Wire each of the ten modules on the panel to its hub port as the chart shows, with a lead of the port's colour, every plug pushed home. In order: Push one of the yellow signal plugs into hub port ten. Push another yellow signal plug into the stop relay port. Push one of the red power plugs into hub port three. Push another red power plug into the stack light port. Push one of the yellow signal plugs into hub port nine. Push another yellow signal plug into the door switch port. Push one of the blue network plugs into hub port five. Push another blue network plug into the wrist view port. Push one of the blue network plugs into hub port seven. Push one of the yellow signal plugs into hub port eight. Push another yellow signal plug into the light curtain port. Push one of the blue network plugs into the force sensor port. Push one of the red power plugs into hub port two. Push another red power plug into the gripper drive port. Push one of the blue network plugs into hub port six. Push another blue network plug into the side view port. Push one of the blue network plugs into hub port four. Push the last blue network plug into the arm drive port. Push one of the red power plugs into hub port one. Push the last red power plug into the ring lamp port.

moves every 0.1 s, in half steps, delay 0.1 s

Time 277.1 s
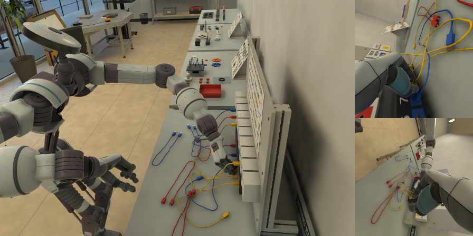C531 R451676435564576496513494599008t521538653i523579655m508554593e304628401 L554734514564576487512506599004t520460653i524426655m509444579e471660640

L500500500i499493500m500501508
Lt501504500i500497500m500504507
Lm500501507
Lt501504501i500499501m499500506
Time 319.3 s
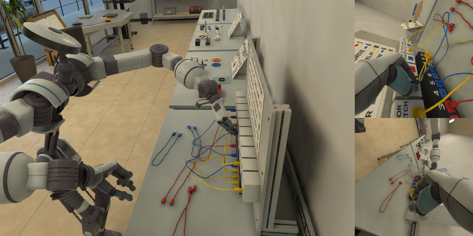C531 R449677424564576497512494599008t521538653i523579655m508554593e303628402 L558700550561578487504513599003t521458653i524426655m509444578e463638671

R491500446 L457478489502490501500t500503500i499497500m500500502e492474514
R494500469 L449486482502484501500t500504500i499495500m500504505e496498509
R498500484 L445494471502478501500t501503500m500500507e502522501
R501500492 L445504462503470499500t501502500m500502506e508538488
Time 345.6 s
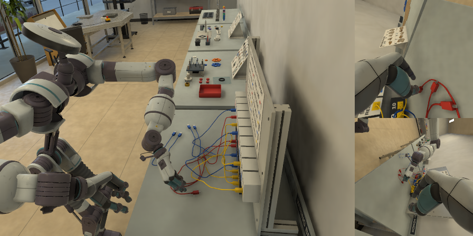C531 R448676413564576496512494599008t521538653i523579655m508554593e303628402 L494734490565576502491506599009t521463653i523421655m508445593e474646618

L545518503500494500500e499510497
L546526501e499518497
L541528501500496500500e499520497
L526530501e499522497
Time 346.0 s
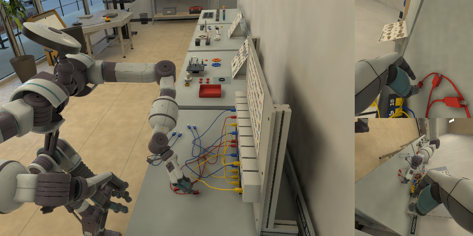C531 R448676413564576496513494599008t521538653i523579655m508554593e303628402 L503739491564576504488505599009t521463653i523421655m508445593e474648618

L513526501e499518497
L504518502e498514499
L502510501e498510499
L500504500e498504499
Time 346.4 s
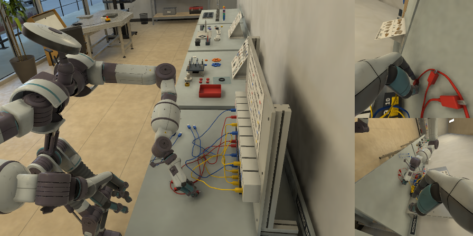C531 R448676413564576496512494599008t521538653i523579655m508554593e303628402 L506744491564576504487505599009t521463653i523421655m508445593e474652617

Le500504500
hold
hold
Li500501500
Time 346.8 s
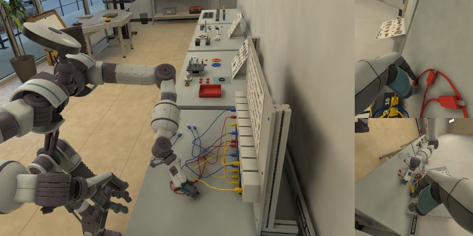C531 R448677413564576496512494599008t521538653i523579655m508554593e303628402 L506744491564576504487505599009t520463653i523421655m508445593e474652617

Lt501496500i500504500
hold
Lt501496500i501504500
Lt501496500i501504500
Li501504500
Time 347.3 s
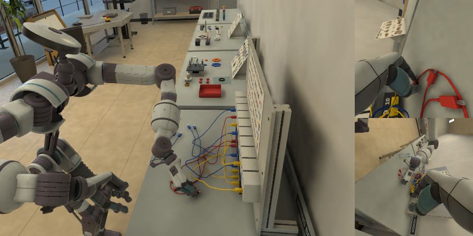C531 R448676413564576496512494599008t521538653i523579655m508554593e303628402 L506744491564576504487505599004t521460653i524425655m508445593e474652617

L500502500i500503499
Lt501490497i501511496m500500497
Lt502482494i503518493m500501496
Lt503479492i503520492m500500496
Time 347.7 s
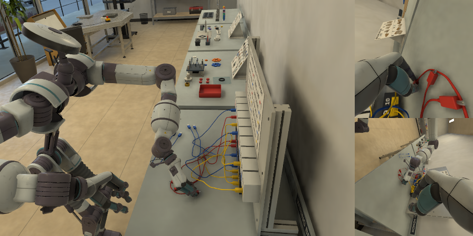C531 R448676413564576496512494599008t521538653i523579655m508554593e303628402 L506744491564576504487506599001t521458653i524427655m508445592e474652617

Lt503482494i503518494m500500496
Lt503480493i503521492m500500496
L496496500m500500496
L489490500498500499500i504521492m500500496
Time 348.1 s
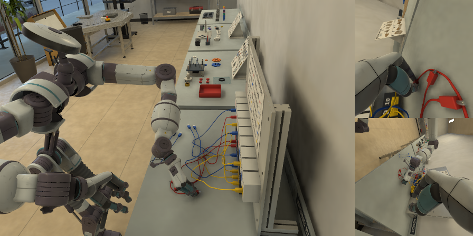C531 R448676413564576496512494599008t521538653i523579655m508554593e303628402 L506744491564576504487506599000t520457652i524428655m508445586e474652617

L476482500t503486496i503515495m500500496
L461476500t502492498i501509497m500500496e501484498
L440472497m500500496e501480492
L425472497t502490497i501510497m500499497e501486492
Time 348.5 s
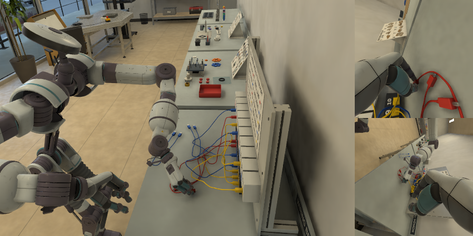C531 R448676413564576497512494599008t521538653i523579655m508554593e303628402 L501741491565576503487507599000t520457653i525428655m508445581e474651618

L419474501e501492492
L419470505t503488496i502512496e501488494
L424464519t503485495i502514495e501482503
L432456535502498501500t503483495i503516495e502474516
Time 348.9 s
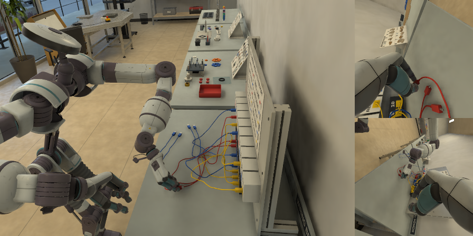C531 R448676413564576497512494599008t521538653i523579655m508554593e303628402 L484735491565576503487507599001t521457653i524428655m509444578e474649617

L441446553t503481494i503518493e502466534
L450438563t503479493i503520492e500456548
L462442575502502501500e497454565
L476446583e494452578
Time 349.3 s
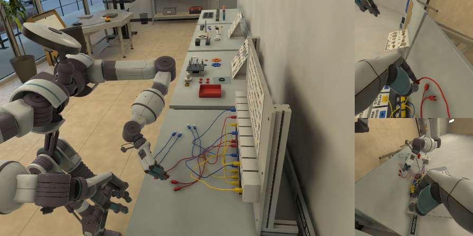C531 R448676413564576497512494599008t521538653i523579655m508554593e303628402 L470724501565576504487507599000t521457653i524429654m509444578e475642624

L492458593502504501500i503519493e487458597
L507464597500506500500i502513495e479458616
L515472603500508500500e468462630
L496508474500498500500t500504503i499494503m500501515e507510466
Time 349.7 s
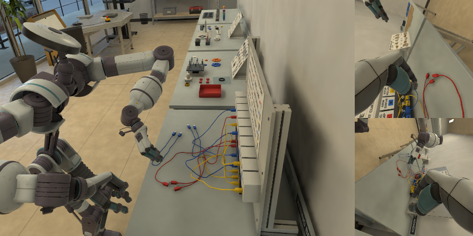C531 R448676413565576497512494599008t521538653i523579655m508554593e303628402 L467714520565576501490507599000t521450651i525436652m509444578e472633645

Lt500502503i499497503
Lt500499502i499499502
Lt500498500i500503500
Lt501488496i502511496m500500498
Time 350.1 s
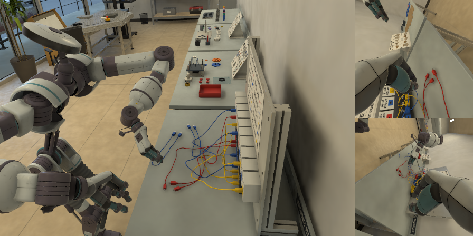C531 R448677412564576496513494599008t521538653i523579655m508554593e303628402 L467715516565576502489507599000t521452654i525432655m509446593e473634641

L500498511500502500500t501487496i502513496m500500497
L501502503500508500500t501495498i501504498m500500498
L501506494500514500500t501507500i499490501m500500501
L500510489500526500500t500513500i498489500m500500502
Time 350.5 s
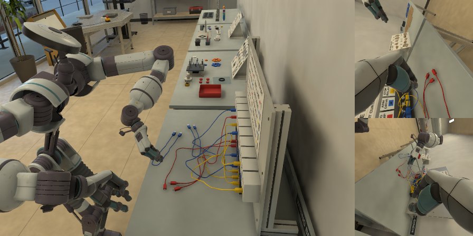C531 R448676414565576496512494599008t521538653i523579655m508554593e303628402 L467714517565576500492507599000t521450653i525434655m509445590e472634642

L502510490499536502500i498488500m500500502
L505512494499546502500e488476541
L506514492499552502500i500497500e489466530
L505516489499552502500e491462520
